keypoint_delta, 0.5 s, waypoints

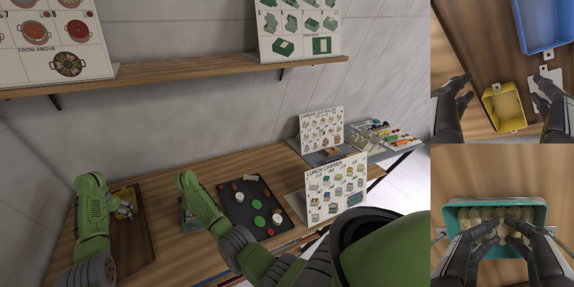R -119 796 405, 0 100 0, 19 0 -98, 7, tips 18 -11 147, 18 11 147, -18 11 147, -18 -12 147. L -451 737 349, 0 100 0, -98 0 -17, 106, tips 18 62 147, 18 -61 147, -18 -61 147, -18 61 147. Base. Camera 1688, 0 65 76, 100 0 0

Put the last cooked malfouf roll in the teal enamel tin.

R501494499500500505502500496t500500499i500500500m500500501r500501499 L500500500504500501495500499i500500500m500500500r500500500 B500500500
